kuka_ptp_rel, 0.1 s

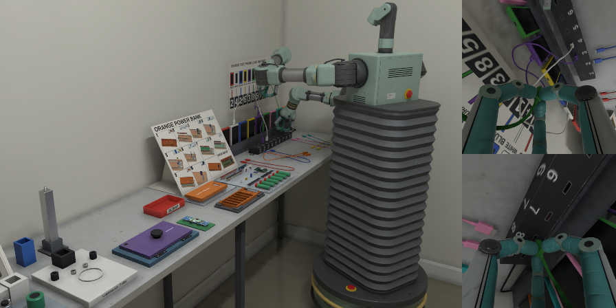R joints 58 -10 -43 42 51 -85 33, 678 59 57, 35 17 -92, 82 42 39, 10, tips 0 -10 132, 13 5 132, -13 5 132. L joints 84 33 -73 93 104 -125 124, 623 218 279, 39 17 -91, -80 -42 -42, 7, tips 0 9 133, 12 -5 133, -11 -5 133. Torso joints 388. Base. Camera -1354 1568 679, 83 -48 -29, -50 -87 0

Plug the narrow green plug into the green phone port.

R: PTP_REL {A1 -0.02, A2 -0.05, A3 -0.06, A4 -0.38, A5 -0.13, A6 0.45, A7 -0.27}
R: GRIP(0.0)
L: GRIP(10.5)
